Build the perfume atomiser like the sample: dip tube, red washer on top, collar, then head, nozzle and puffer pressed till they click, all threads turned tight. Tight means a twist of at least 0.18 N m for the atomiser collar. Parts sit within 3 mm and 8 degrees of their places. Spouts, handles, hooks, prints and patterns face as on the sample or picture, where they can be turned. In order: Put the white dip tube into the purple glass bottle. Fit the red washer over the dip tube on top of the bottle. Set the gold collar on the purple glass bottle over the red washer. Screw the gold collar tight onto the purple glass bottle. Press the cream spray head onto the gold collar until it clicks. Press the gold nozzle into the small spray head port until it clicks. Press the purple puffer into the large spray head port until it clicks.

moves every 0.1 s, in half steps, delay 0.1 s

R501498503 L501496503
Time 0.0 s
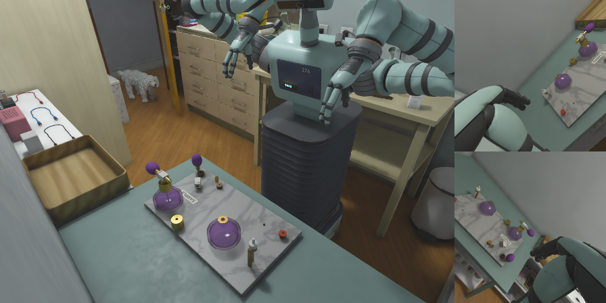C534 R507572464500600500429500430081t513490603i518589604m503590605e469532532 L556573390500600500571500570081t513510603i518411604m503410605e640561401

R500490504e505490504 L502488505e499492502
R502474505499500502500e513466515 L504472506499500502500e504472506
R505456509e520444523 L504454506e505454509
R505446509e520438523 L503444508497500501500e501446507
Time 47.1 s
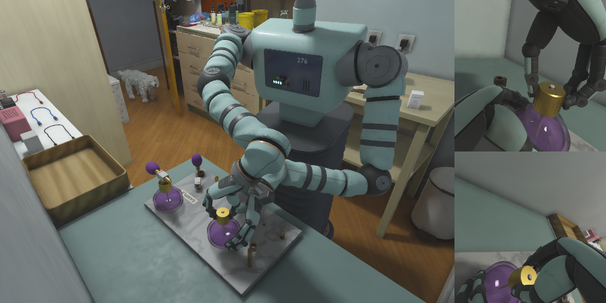C534 R492623363500600502401500510023t514521604i518557605m503557605e488570429 L493638363418553480476500597076t512510603i518422606m503420605e595631399

R501498503500494500500t500515496i499489497m501495498
R501498503501488498500t500499500i500499500m500499500
R503498503501484498500i500501500m500501500 Lt502470503
R501498503500478500500t500499500i500501500m500501500
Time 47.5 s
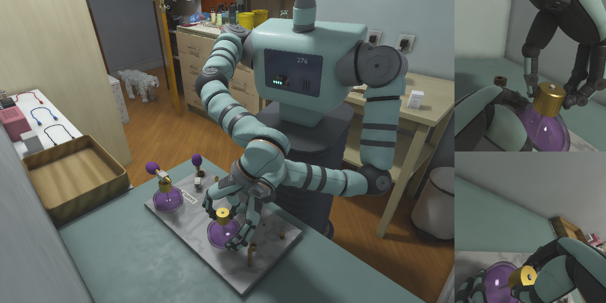C534 R492624363500600503400500505026t515519605i518558606m503558605e486570429 L493638363418553480476500597076t512510603i518422606m503420605e595631399

R501498503499450497500t500498500i500501500m500502500
R501498503499418497500t500497500i500502500m500502500
R498498504499404497500t499493500i500506500m500507500
R498496504499402497500t499495500i500506499
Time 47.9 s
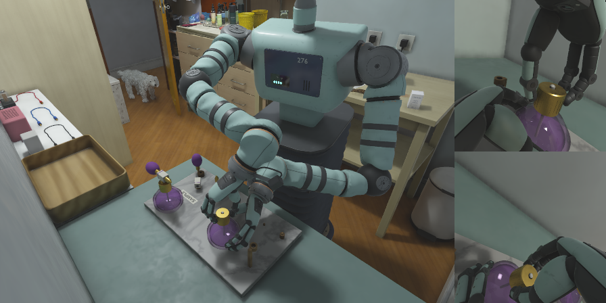C534 R492624363500600502408501460032t515517605i518561606m503561605e475571433 L493638363418553480476500597076t513510603i518421606m503420605e595631399

R500496504499400497500t498497500i500504499m501504500 Lt500471503
R501496503502400496500i500501500m501500500
R499496502502400496500t499500500
R499498502499402497500i500499500
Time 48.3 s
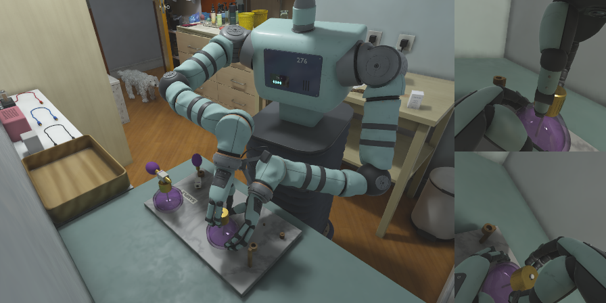C534 R492624363500600503453503412040t513513605i518566605m503566605e459576444 L492638363418553480476500597076t513510603i518421606m503420605e595631399

R499498502500402496500
R497498501500400496500
R500496500500400496500
R500496500500402496500
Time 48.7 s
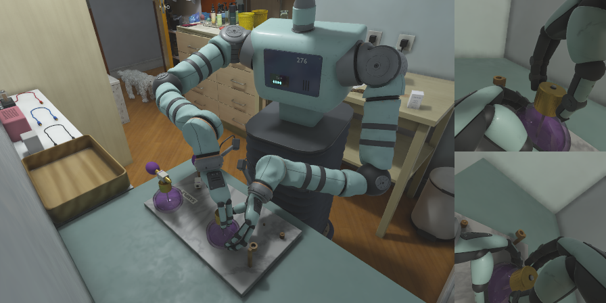C534 R491624364499600503535503406040t513513605i518565605m504565605e452579450 L492638363418553480476500597076t513510603i518421606m503420605e595631399

R500496500500400496500 Lt499472503m501513499
R502498501499402497500
R502496501499414497500
R502496501499428497500
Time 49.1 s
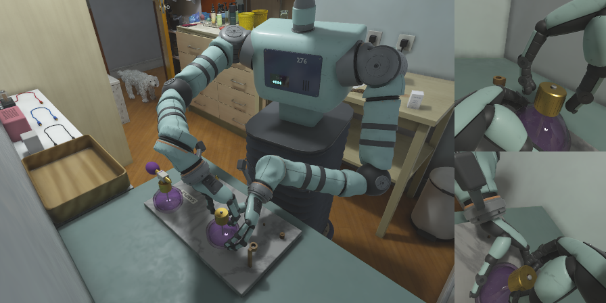C534 R491624363500600503589501454039t513513605i518565605m504565605e460581444 L492638363418553480476500597076t513510603i518422606m504420605e595631399

R502496501498438499500
R503496503499460502500
hold
hold
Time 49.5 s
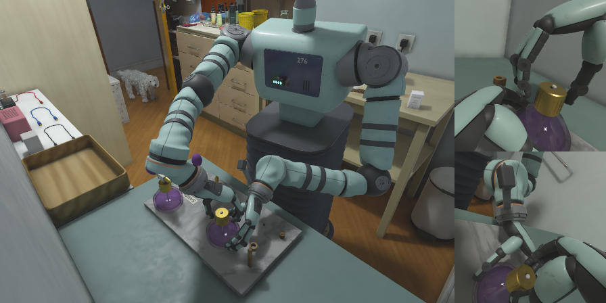C534 R492624363501600502599499490039t513513605i518565605m504565605e476574433 L493638363418553480476500597076t513510603i518422606m504420605e595631399

hold
R499498506500506500500t500502500i500498500m500498500
R500498504500512500500t500505500i500495500m500495500
R500498504500516500500t500505500m500495500 Lt498473503i499521499
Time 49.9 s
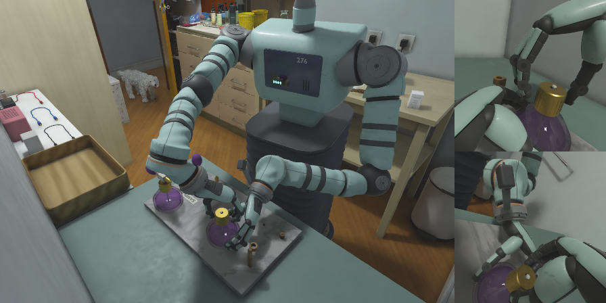C534 R492624363500600502599500487038t513514605i518564605m504564605e476575434 L492638363418553480476500597076t513510603i518422606m504420605e595631399

R500496504500516500500t500505500i500495500m500495500
R500496504500514500500t500499500i500495500m500495500
R500496504500520500500i500495500m500495500
R500498504499550502500i500497500m500495500
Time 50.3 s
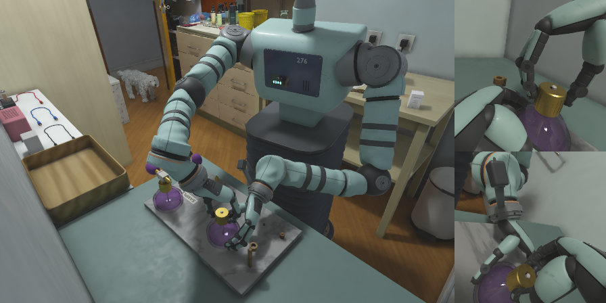C534 R491624363500600503597500477029t513517605i518559605m504558605e470578437 L492638363418553480476500597076t512510603i518422606m504421605e595631399

R498498504499582502500i500501500m500495500e421516556
R498498505499596502500t500502500i500499500m500499500
R499498506499598502500t501510499i500494499m500498499
R501498503499596502500t501517496i500489497m500495497
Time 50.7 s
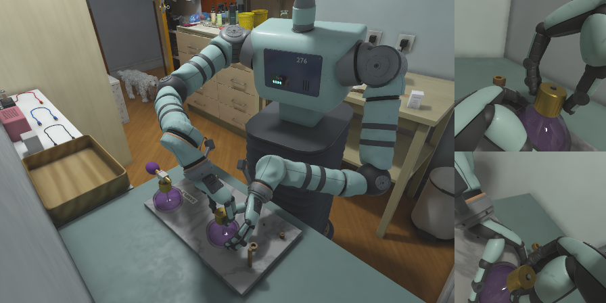C534 R491624363499600503572502431029t512515605i518558606m504555606e456580447 L492638363418553480476500597076t512511603i518422606m504421605e595631399

R502498501500596500500t502520495i499487496m500493497
R502496501499598502500m500493497
R502496501499600502500
R502496501499600502500 Lt500472504i499520500m501511500
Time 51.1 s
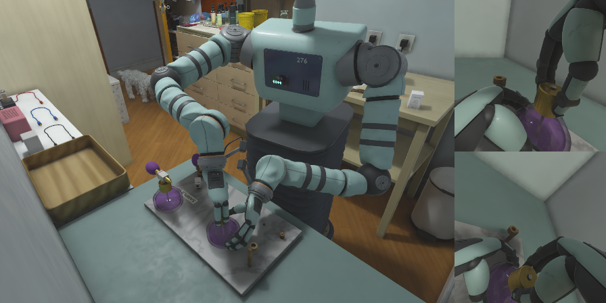C534 R491624363501600503498503400025t512518604i518556605m503555605e452574449 L492638363418553480476500597076t512511603i518423606m504421605e595631399

R502496501500598504500
R502496501500598504500
R502496501500598504500
R502496501502600505500
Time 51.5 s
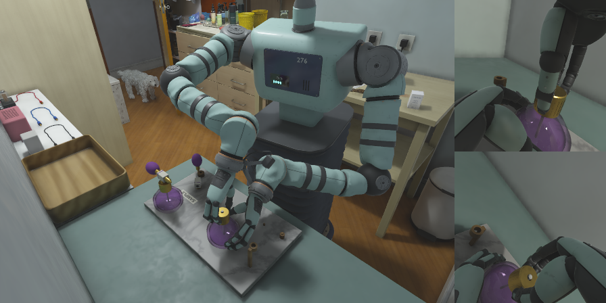C534 R491624363501600502438503422025t511518604i517556605m503555605e461571441 L493638363418553480476500597077t512511603i518423606m504421606e595631399

R504496502502600505500
R504494502500598504500
R504494502501590503500
R503494503501556503500 Lt501473504
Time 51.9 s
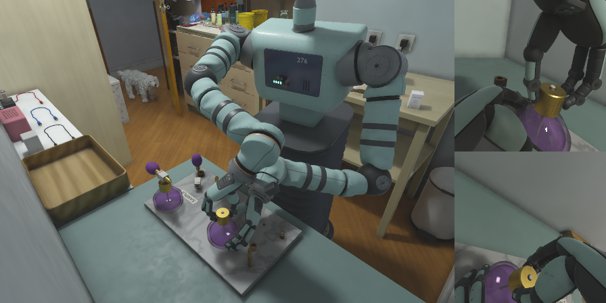C534 R491624363501600502401501485025t511518604i517556605m503555605e479568431 L493638363418553480476500597077t512511603i518422606m504421606e595631399

R503494503499520502500
hold
hold
R501496503502494501500t502509498i500493498m501496499
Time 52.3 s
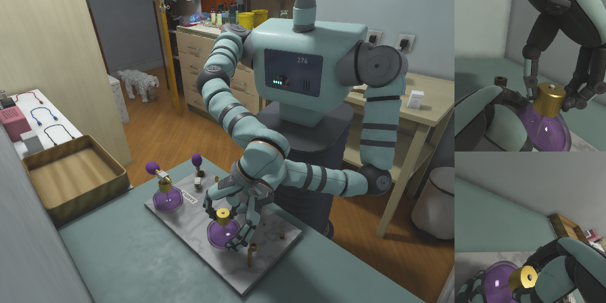C534 R491624363500600502401500510025t511518604i517556605m503555605e488568429 L493638362418553480476500597077t513511603i518422606m504421606e595631399

R503496503502488501500t499500500i500499500m500499500
R503496503500486500500t500499500i500501500m500501500
R501496503501480498500t500498500i500501500m500501500
R499498502501448498500t500498500i500501500m500502500
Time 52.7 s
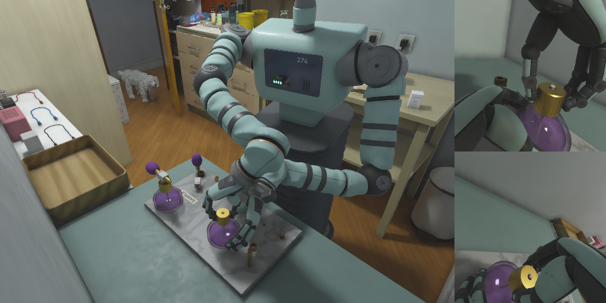C534 R491624363500600502400500501028t511517604i518559606m503558606e486568429 L493638363418553480476500597077t513511603i518422606m504421606e595631399

R498498504499416497500t500497500i500502500m500502499
R500496504500404496500t501495500i500507499m500508499 Lt500474503m500512499
R500496504502402496500t501498500m501507499
R501496503499400497500t501499500i500504500m501504500
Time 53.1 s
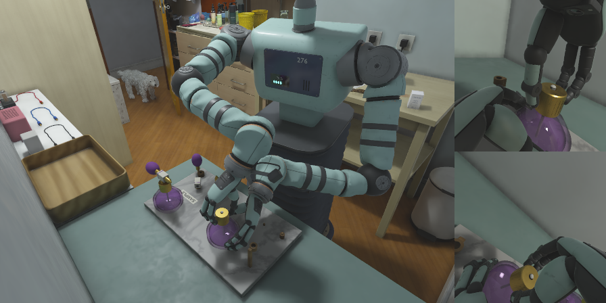C534 R491624363501600503418502444037t511513604i518563605m503563605e470570435 L492638363418553480476500597076t513510603i518422606m504421606e595631399

R499496502499400497500e432514548
R499496502499400497500t501500500
R499498502500400496500
R499498502500402496500
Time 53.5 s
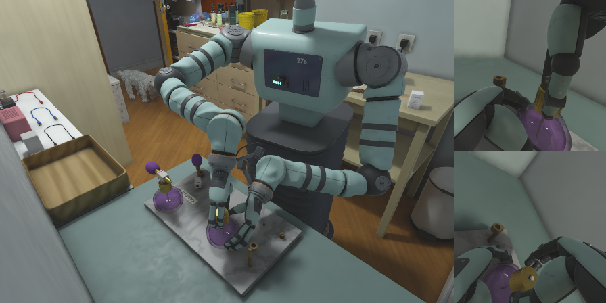C534 R492624363500600503480503402040t512513604i518566605m504565605e455573446 L492638363418553480476500597076t513511603i518423606m504421606e595631399

R499496502500402496500
R500496500500400496500
R500498500500400496500
R502496501499400497500
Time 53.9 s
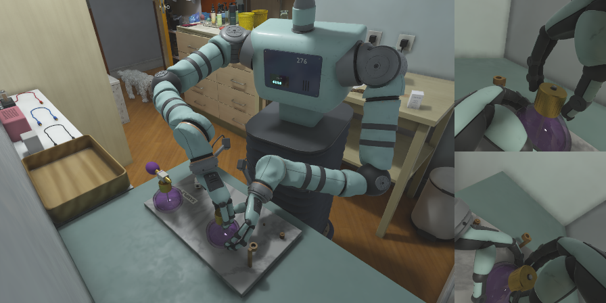C534 R491624363500600503552503414040t513513604i518566605m504565605e452577450 L492638363418553480476500597076t513511603i518423606m504421606e595631399

R502496501499402497500
R502498501499416497500
R502498501498430499500
R502496501500438500500
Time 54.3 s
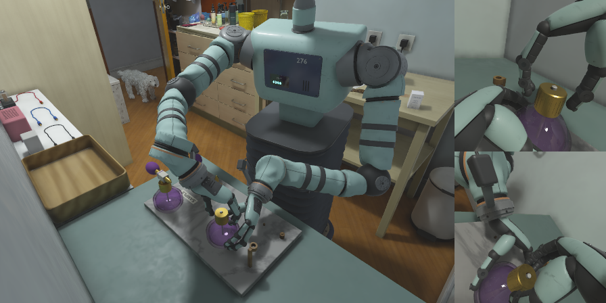C534 R491624363501600503592500460040t513513604i518566606m504565605e463579441 L492638363418553480476500597076t513511603i518423606m504421606e595631399

R503496503500460500500
R504496506499484502500
hold
hold
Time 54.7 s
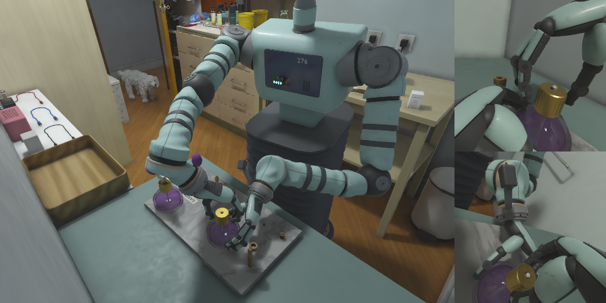C534 R492624363501600502600500490040t513513604i518566606m504565605e477574433 L493638363418553480476500597076t513511603i518423606m504421606e595631399

R500496504500508500500t500502500i500498500m500499500
R500496504500514500500t500505500i500495500m500495500
R500498504500514500500i500495500
R500498504500514500500t500504500i500494500m500495500
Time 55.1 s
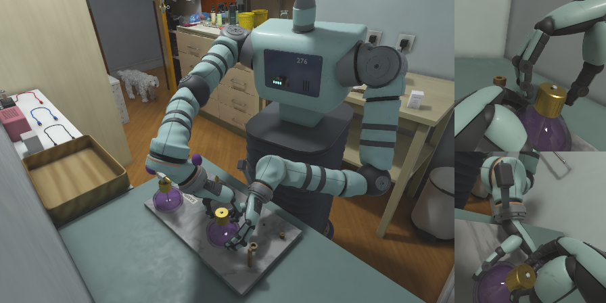C534 R491624363500600502599500484034t513516604i518563606m504562605e474575435 L492638363418553480476500597076t513511603i518423606m504421606e595631399

R502498505500516500500t500504500i500494500m500495500
R502498505500522500500t500499500i500494500m500495500
R500496504499550502500i500499500m500495500
R498498504501580503500m500495500e425510554
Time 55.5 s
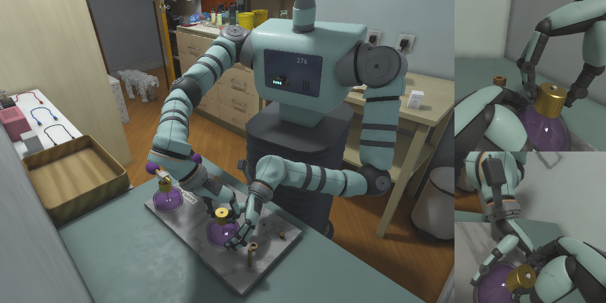C534 R491624363500600502594501467028t512516604i518557606m504556605e467578438 L492638363418553480476500597076t513511603i518423606m504421606e595631399

R500498504499594502500m500495500
R500496504499598502500t501506500i500494499m500499500
R501496503500598500500t502513498i500490498m500498499
R504498502499598502500t502520495i499486496m500495497
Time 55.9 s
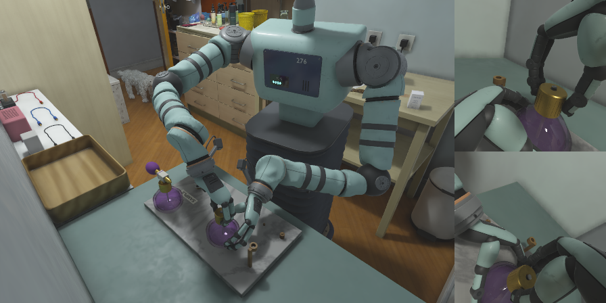C534 R491624363499600503558503419028t512516604i518557606m503554606e453577449 L492638363418553480476500597076t513511603i518423606m504422606e595631399

R504498502499598502500t503520495m500493497
R502496501499598502500t503520495i499486496m500492497
R502496501499600502500t504520495
R502496501498600504500m501492497
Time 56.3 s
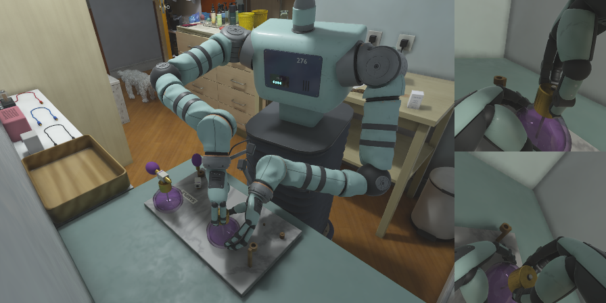C534 R491624363501600503479503402025t511518604i518556606m503555605e453570447 L493638363418553480476500597076t512511603i518423606m504422606e595631399

R502496501500598504500
R502496501500598504500
R502496501500598504500
R504496502502598505500
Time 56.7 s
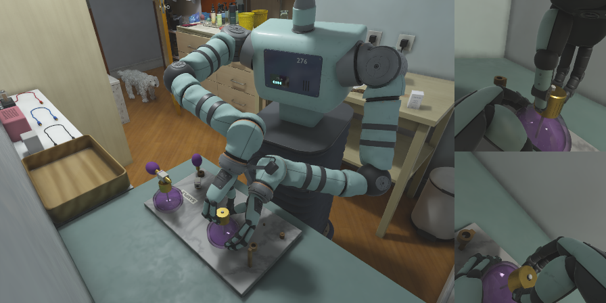C534 R491624363501600502419502442024t511518604i518556606m503555605e464567438 L493638363418553480476500597076t512511603i518423606m504422606e595631399

R504496500503600503500
R504496502501592503500
R504494502498556504500
R503496503499520502500
